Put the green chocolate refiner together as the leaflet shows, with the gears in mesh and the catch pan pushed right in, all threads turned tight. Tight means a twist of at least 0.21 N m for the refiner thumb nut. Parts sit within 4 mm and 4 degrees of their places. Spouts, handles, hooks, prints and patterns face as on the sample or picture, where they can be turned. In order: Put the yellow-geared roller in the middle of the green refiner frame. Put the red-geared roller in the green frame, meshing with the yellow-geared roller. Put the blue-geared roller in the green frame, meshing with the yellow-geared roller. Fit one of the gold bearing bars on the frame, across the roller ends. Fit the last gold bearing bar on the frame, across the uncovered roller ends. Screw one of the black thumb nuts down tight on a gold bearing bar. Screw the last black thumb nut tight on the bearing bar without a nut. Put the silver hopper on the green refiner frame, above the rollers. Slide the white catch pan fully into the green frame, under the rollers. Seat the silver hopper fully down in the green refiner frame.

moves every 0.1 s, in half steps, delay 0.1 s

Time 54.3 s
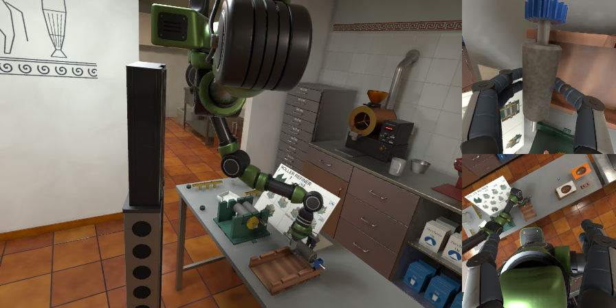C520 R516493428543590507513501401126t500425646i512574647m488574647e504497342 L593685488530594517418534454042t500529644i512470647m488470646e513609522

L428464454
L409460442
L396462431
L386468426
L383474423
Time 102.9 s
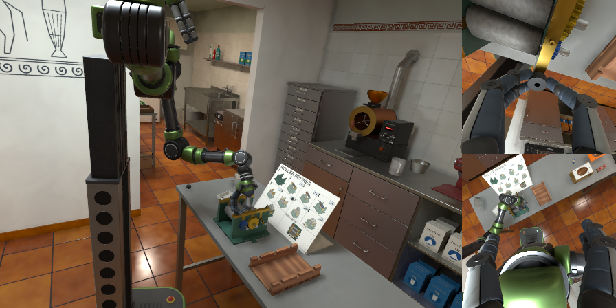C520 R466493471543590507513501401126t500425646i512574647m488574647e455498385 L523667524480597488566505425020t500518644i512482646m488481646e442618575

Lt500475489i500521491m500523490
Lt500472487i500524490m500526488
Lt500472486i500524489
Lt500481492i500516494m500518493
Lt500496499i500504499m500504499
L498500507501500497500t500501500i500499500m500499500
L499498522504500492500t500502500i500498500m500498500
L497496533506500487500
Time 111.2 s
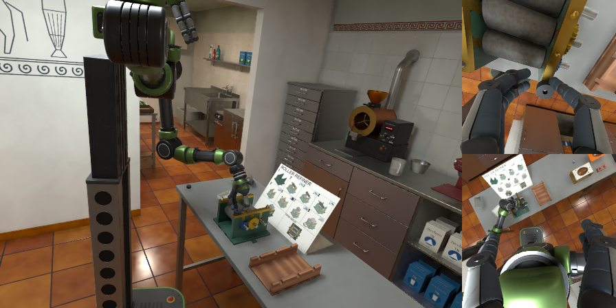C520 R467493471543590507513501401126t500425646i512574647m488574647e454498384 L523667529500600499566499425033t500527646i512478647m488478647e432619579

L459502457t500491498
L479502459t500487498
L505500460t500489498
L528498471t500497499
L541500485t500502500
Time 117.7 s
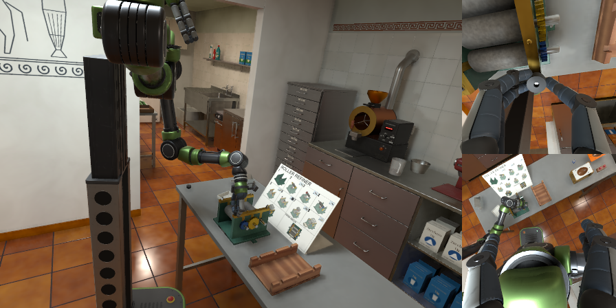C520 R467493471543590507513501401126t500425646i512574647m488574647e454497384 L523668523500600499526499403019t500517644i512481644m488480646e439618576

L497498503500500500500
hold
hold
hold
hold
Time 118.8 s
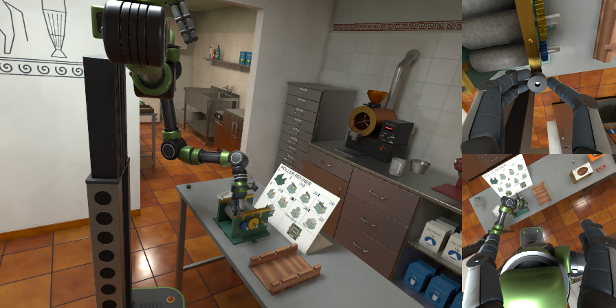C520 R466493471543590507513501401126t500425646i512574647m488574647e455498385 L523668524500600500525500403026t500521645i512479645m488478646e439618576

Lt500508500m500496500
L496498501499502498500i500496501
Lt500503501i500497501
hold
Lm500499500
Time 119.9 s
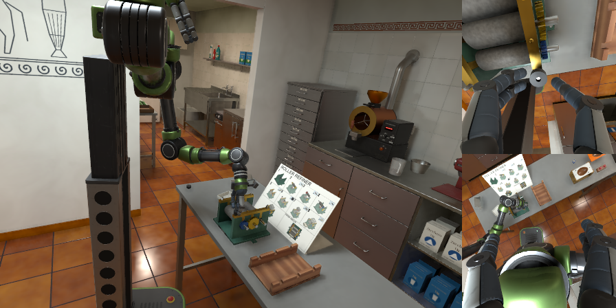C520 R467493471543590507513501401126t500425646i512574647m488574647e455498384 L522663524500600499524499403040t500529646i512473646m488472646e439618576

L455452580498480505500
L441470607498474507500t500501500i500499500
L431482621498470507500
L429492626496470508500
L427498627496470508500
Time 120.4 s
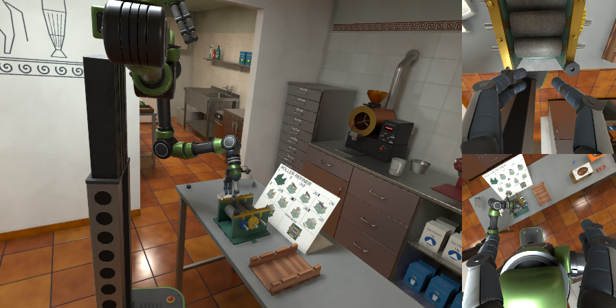C520 R466493471543590507513501401126t500425646i512574647m488574647e455498385 L513655542497600498539499408041t500529646i512472646m488472646e428620581

L429506626496470508500
L429510626497470510500
L430514623496468508500
L431518625496468508500
L429522626496470508500
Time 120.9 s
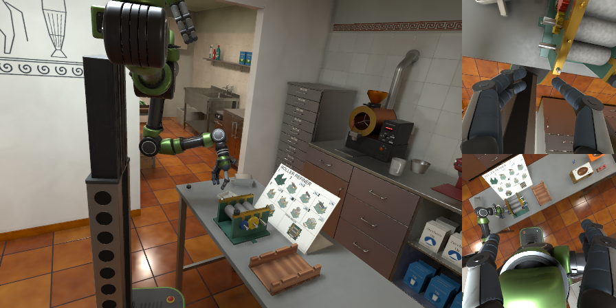C520 R466493471543590507513501401126t500425646i512574647m488574647e455498384 L498657568492599493558499419041t500529646i512472646m488472646e410619582

L429526626496470508500
L428528624496470508500
L431530625496470506500
L431534625496470506500
L432536625496470506500
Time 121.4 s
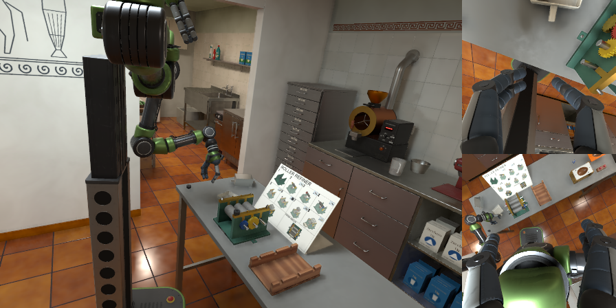C520 R466493471543590507513501401126t500425646i512574647m488574647e455498384 L484662593490599487574499433041t500529646i512472646m488472646e402617572

L432540623496470506500
L432542625496470506500
L432546625496470506500
L432550625496472506500
L432554623495472504500
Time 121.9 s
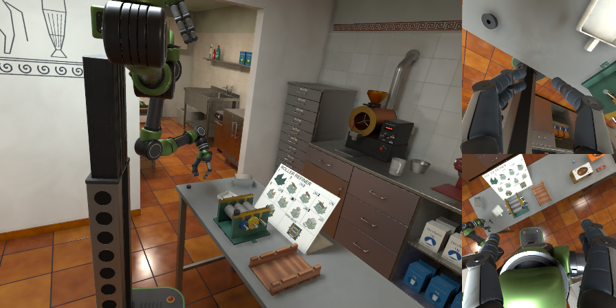C520 R466493471543590507513501401126t500425646i512574647m488574647e455498384 L471670617490598480587499451041t500529646i512472646m488472646e411617565

L433558620495472504500
L437560612495474504500
L443558601495476504500
L454548585497482503500
L466536564499486503500
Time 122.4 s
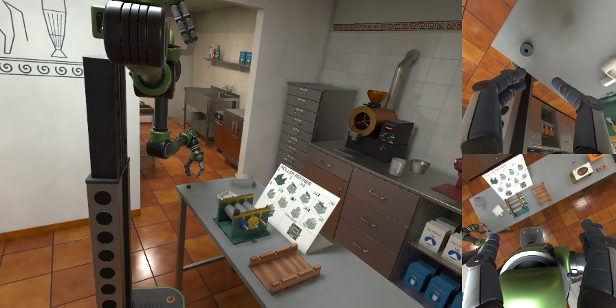C520 R466493471543590507513501401126t500425646i512574647m488574647e455498384 L459682639492596474595499468041t500529646i512472646m488472646e422620576

L477524542499490503500
hold
hold
hold
hold
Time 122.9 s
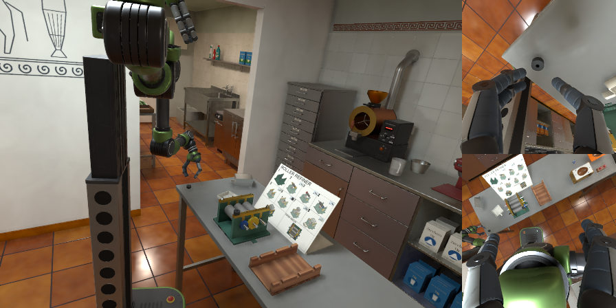C520 R466493471543590507513501401126t500425646i512574647m488574647e455498384 L455685646492596473596500473041t500529646i512472646m488472646e424620582

L498500501
L498502501
L497512499
L497524497
L494540494502500499500
L492554490
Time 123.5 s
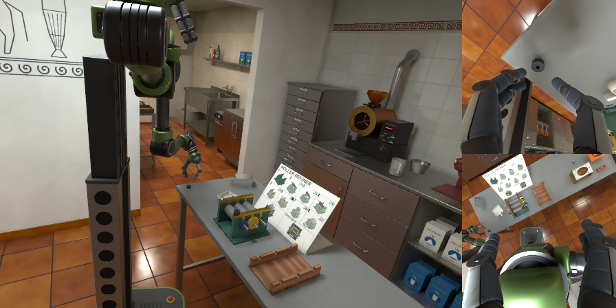C520 R466493471543590507513501401126t500425646i512574647m488574647e455498384 L455688645492596473596500473041t500529646i512472646m488472646e424620582

L493562488
L494564489
L495554491
L495540493
L497526497
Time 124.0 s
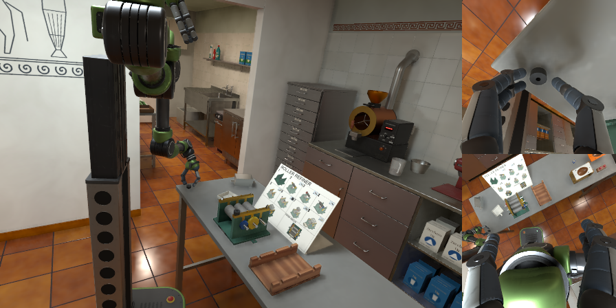C520 R466493471543590507513501401126t500425646i512574647m488574647e455498384 L454699643492596473596500473041t500529646i512472646m488472646e424620582

Lt500495500i500504500m500503500
L498508501t500488500i500512500m500511500
Lt500488500m500511500
L499504498i500511500m500511500
Lt500500499i500505500m500499500
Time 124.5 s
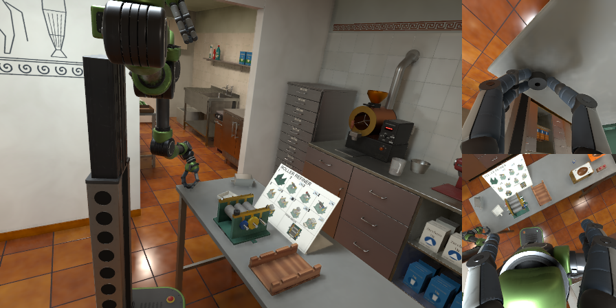C520 R466493471543590507513501401126t500425646i512574647m488574647e455498384 L453702643492596474596500473024t500520646i512480647m488479647e424620583

L499504498t500486494i500508497m500509496
Lt500473487i500517493m500519492
Lt500466481i500524489m500527488
Lt500468482i500524489m500528488
L499500498t500470483i500524489
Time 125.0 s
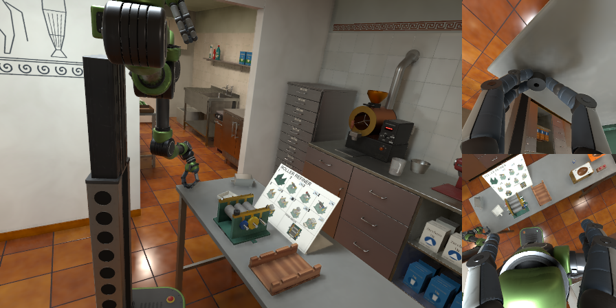C520 R466493471543590507513501401126t500425646i512574647m488574647e455498384 L453702643492596474596500473019t500517644i512482646m488479646e424620583

L499494498t500470484m500529487
L499482498
L498468501t500475488i500520492m500525490
L499462503t500479491i500517494m500522492
L498462501
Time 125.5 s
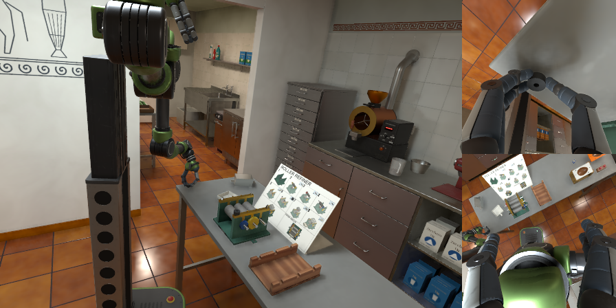C520 R466493471543590507513501401126t500425646i512574647m488574647e455498384 L454699642492596474596500473019t500517644i512482646m488479647e424620582

L498474501
hold
L498494501
hold
hold
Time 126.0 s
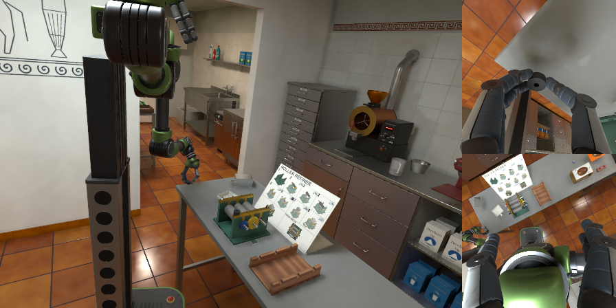C520 R466493471543590507513501401126t500425646i512574647m488574647e455498384 L453695642492596474596500473020t500517644i512482646m488479647e423620580

hold
L507492489500502500500
L515484476500504500500
L527470456500506500500
L535460438500508500500
L545450420499510498500
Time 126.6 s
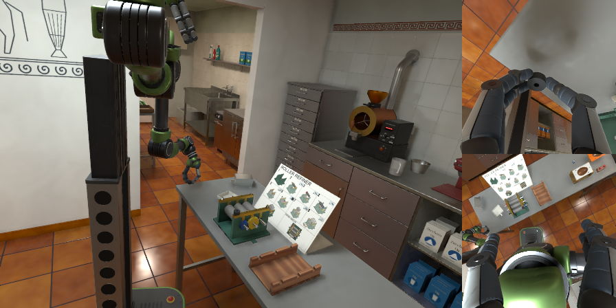C520 R466493471543590506513501401126t500425646i512574647m488574647e455498384 L456692638492596474596500471020t500517644i512482646m488479647e423620578

L554442408499512498500
L559440400499512498500t500477490i500518492m500523490
L560442395498512501500t500475488i500521491m500526489
L561444393497512499500t500472485i500523489m500528487
L563446392497512499500t500470485i500524489m500529487
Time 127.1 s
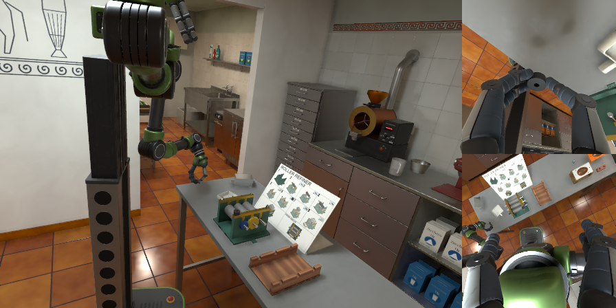C520 R466493471543590507513501401126t500425646i512574647m488574647e455498384 L468680619489596475593501463019t500517644i512483646m488479646e415618566

L563448392497514499500
L563450392497514499500
L565452391499514498500
L564454390499512498500
L566456389497512499500
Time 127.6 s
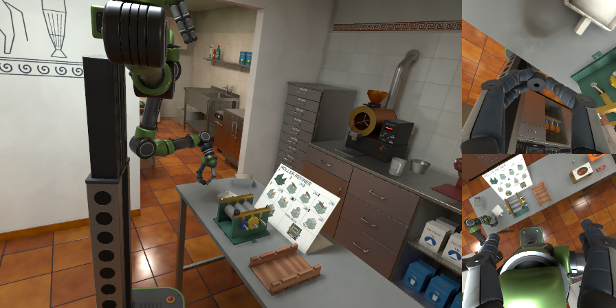C520 R466493471543590507513501401126t500425646i512574647m488574647e455498384 L481670597487596476589501454019t500517644i512483646m488479646e404616566

L565456387497512499500
L566458389497514499500
L567462386497514499500
L568466388497514499500
L568472388497512499500
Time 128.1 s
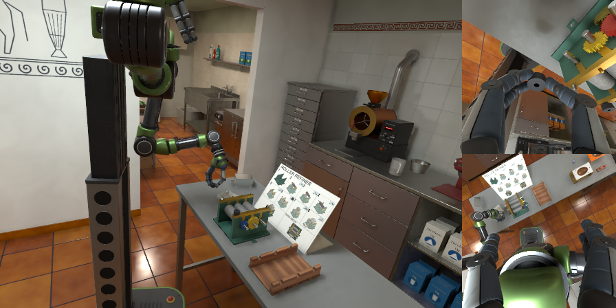C520 R466493471543590507513501401126t500425646i512574647m488574647e455498384 L494661573485596478584501446019t500517644i512483646m488479646e403617577

L560484402497512499500
L551500418497510499500
L533516445
L519524470
L507520489t500473487i500522490m500528487
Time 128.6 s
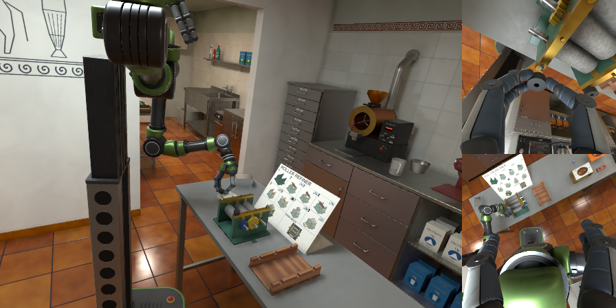C520 R467493471543590507513501401126t500425646i512574647m488574647e455498384 L505660556483596478580500440019t500517644i512483646m488479646e414619583

L501512497t500479491i500518493m500524490
Lt500480492i500516493m500522491
hold
hold
hold
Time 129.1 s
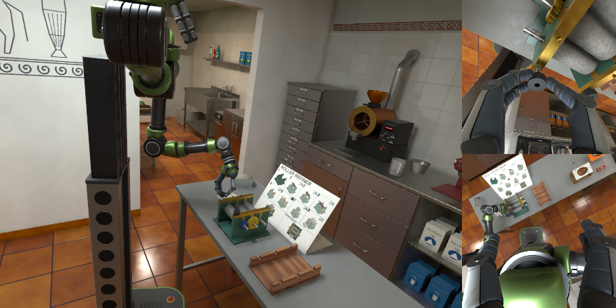C520 R466493471543590507513501401126t500425646i512574647m488574647e455498384 L506663555484596478580499440020t500518645i512483645m488480646e415619583

L499500503502500499500
L499500503504500501500
L499502503507500502500
L501504502510500503500
L501506502510500503500
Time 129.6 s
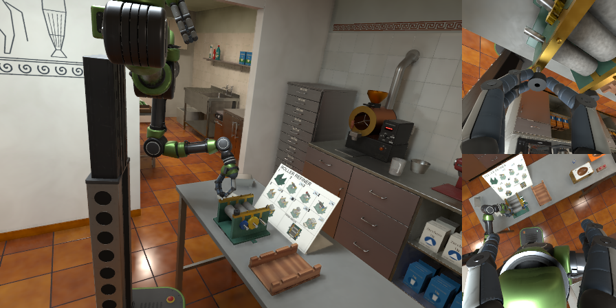C520 R466493471543590507513501401126t500425646i512574647m488574647e455498384 L506663555483597480580501440020t500518645i512483645m488480646e415619583

L501508502
L499510503504500501500
L499512503
L499514503
L497514503
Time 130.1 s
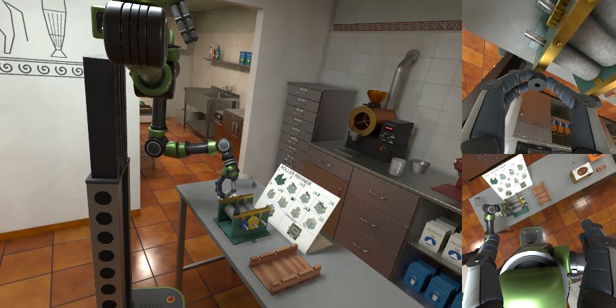C520 R466493471543590507513501401126t500425646i512574647m488574647e455498384 L506665555482597484580505440020t500518645i512483645m488480646e417620583

L496514501
L498508501500500500500t500478491m500522491
hold
Lt500475488i500519492m500525489
Lt500472486i500522491m500528487
Lt500470485i500523490m500529486
Lt500473487i500521491m500527488
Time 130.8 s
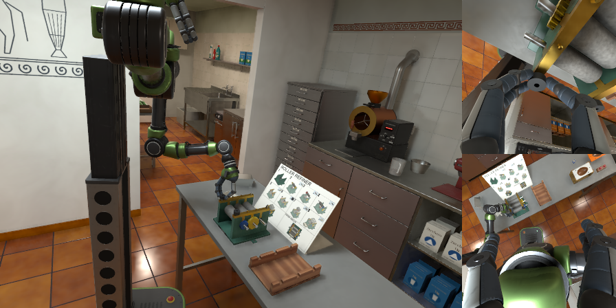C520 R466493471543590507513501401126t500425646i512574647m488574647e455498384 L506667555482597484580505440019t500517644i512483645m488480646e417620583

Lt500487496i500510497m500513496
L496502501t500501500i500499500m500500501
L494498513503500497500t500502500i500498500m500499500
L491496529508500493500t500503500i500498500m500498500
L484496531512500487500i500498500
L475498526514500484500
L469498507515500484500m500500499
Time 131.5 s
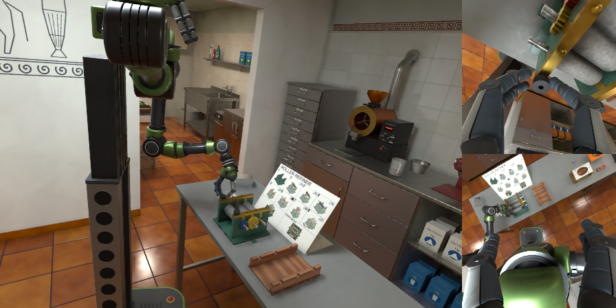C520 R467493470543590507513501401126t500425646i512574647m488574647e455498384 L505666558486598488580504440031t500526646i512480646m488477647e414619583

L462500488515500484500t500492498m500501500
L464502471515500484500t500488497
L468502458514502484500t500485496
L484502457511502490500t500482496
L509500461t500483496
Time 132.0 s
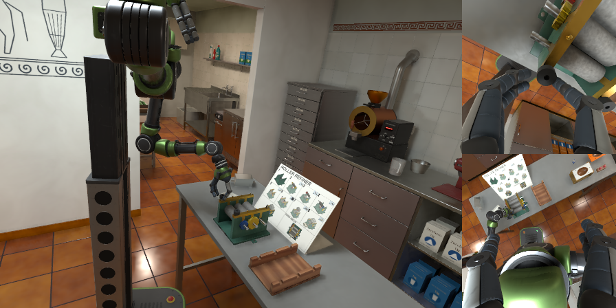C520 R467493471543590506513501401126t500425646i512574647m488574647e455497385 L501666554498600498580501440031t500526645i512479646m488478647e405618587

L532498476503500497500t500489497
L542500493t500503501i500499500m500499500
L546500515t500509502i500498500
L546500532t500509503
L537500544i500510499
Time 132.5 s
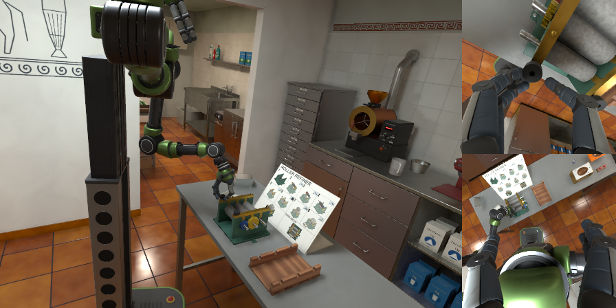C520 R466493471543590507513501401126t500425646i512574647m488574647e455498385 L506666551499600501580501440031t500520644i512467647m488477647e410619587

L527500550i500514498
L507500549t500501500i500512498m500508499
L486500543i500504499m500511498
L466500529i500499500m500510498
L455500510i500497501m500503499
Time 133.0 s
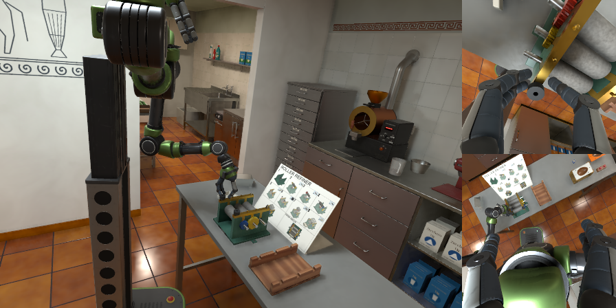C520 R467493471543590507513501401126t500425646i512574647m488574647e455498384 L509666560500600500580501440028t500523645i512481646m488477646e411619585

L452500490t500501500i500497501m500499500
L454500472
L459502457
L468502452t500491499i500499500
L488502455t500488498
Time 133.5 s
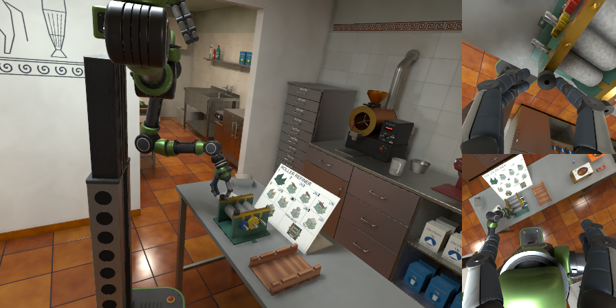C520 R467493471543590507513501401126t500425646i512574647m488574647e455498384 L502666556500600500580500440039t500533647i512478646m488478646e404618587

L512502462t500489498
L534500477t500496499
L543500495t500501500
L546500515t500503501
L544500533
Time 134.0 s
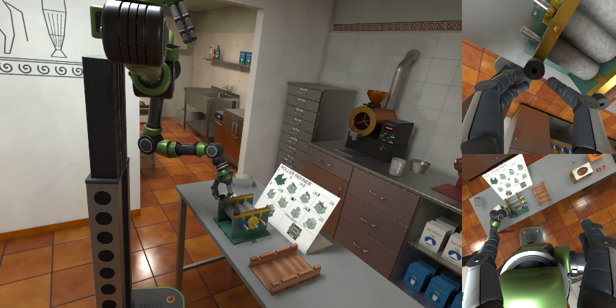C520 R466493471543590507513501401126t500425646i512574647m488574647e455498385 L504667550499600501580501440031t500522645i512471647m488477646e409618587

L537500544i500509499
L526500548t500501500i500513498
L507500549i500511498
L487500545i500503500m500511499
L466500529i500499500m500510499
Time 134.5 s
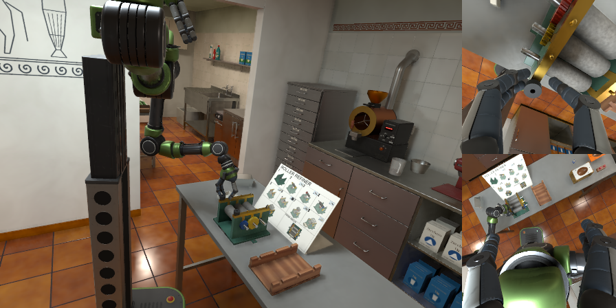C520 R466493471543590507513501401126t500425646i512574647m488574647e455498384 L509667558499600500580501440032t500524646i512479646m488473647e412619585

L455500510i500497501m500503500
L451500488m500499500
L454498472
L461500457
L468502452t500491498
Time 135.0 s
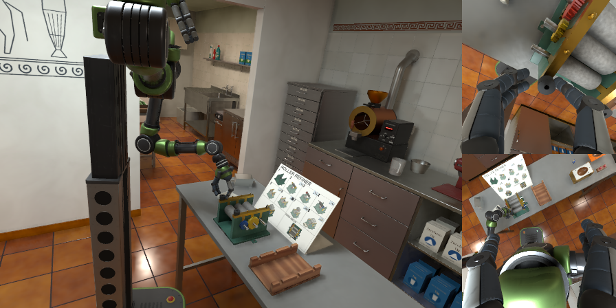C520 R467493471543590507513501401126t500425646i512574647m488574647e455498384 L503666558501600500580500440040t500534647i512477647m488477647e405618586

L488502455t500487498
L514500461t500489498
L534500477t500497500
L543500495t500501500
L544500516t500503501
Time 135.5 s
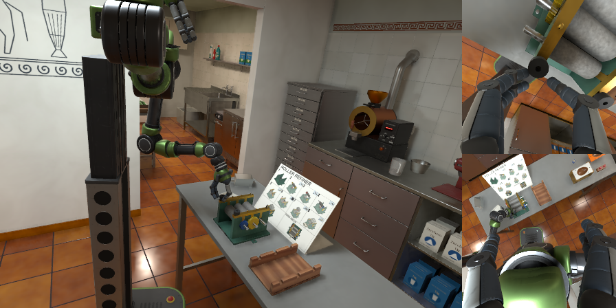C520 R466493471543590507513501401126t500425646i512574647m488574647e455498384 L503667550500600501580501440029t500522645i512475647m488477647e407618588

L544500533i500504499
L537500544i500510498
L526500548t500501500i500513498
L507500549i500511498m500508499
L484502544i500503499m500511498
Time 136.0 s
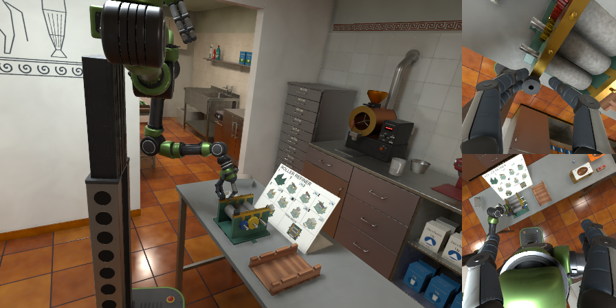C520 R466493471543590507513501401126t500425646i512574647m488574647e455498384 L509667556499600501580501440035t500524646i512477647m488469648e412619585

L466500529i500499500m500510498
L455500510i500497501m500503500
L454500489m500499501
L456500471
L459500457t500497499i500499500
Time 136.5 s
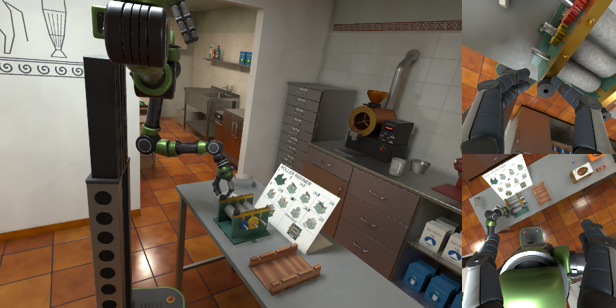C520 R467493471543590507513501401126t500425646i512574647m488574647e455498384 L504667560501600501580500440036t500530647i512477647m488478647e406618586

L466502453t500491498m500499500
L488502455t500488498
L514500461t500489498
L524500472t500496500
L520500484t500501501
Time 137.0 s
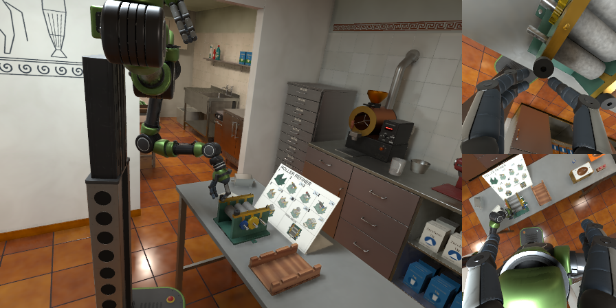C520 R466493471543590507513501401126t500425646i512574647m488574647e455498384 L501667550500600501580500440029t500522645i512477647m488477647e405618589

Lt500503501
hold
hold
Li500504500
L501500504i500504499
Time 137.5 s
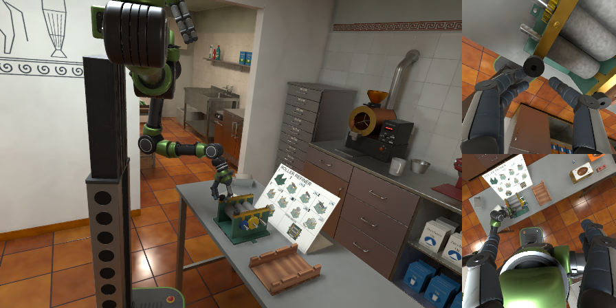C520 R466493471543590507513501401126t500425646i512574647m488574647e455498384 L503667549500600501580501440032t500524646i512474647m488477647e408618588

L516500509i500505499
L530500517
L541500530i500506499
L540500541i500510498
L532500548i500515497
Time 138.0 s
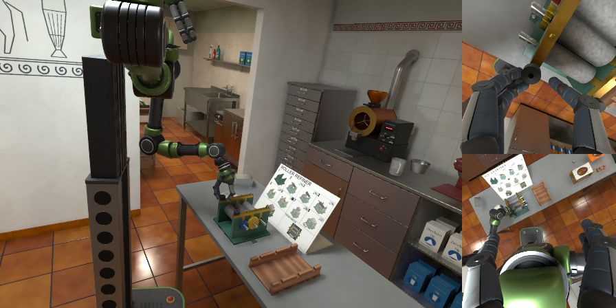C520 R466493471543590507513501401126t500425646i512574647m488574647e455498384 L507667552499600501580501440036t500524646i512467648m488476647e411619587

L520500548i500515497
L497500546i500508498m500509498
L475500537i500499501m500511498
L459500521i500495501
L451500501i500495501m500501500
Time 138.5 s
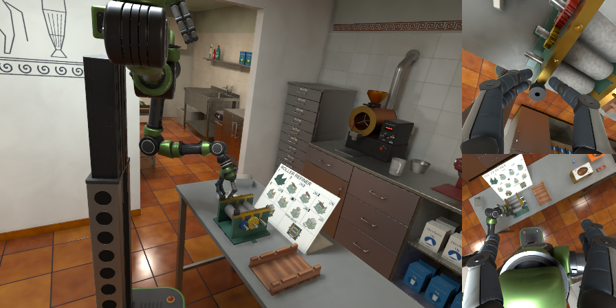C520 R467493471543590507513501401126t500425646i512574647m488574647e455498384 L508667560500600500580501440029t500524646i512481646m488477646e410619585

L453500481
L459500464m500498500
L464502453t500494498
L476502451t500489497m500499500
L500502458t500488497
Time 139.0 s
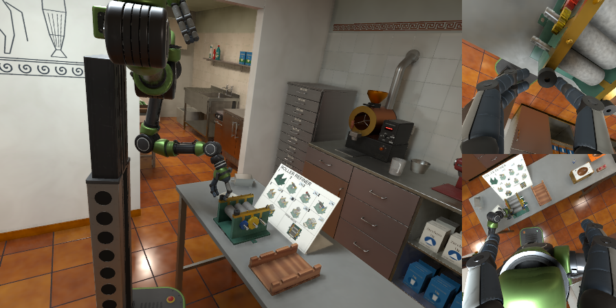C520 R467493471543590507513501401126t500425646i512574647m488574647e455498384 L501667555500600501580500440037t500531646i512477646m488477646e404617588

L524500466t500491498
L539500486t500499500
L544500505t500502501
L545500524t500503501
L541500538t500502501i500507499
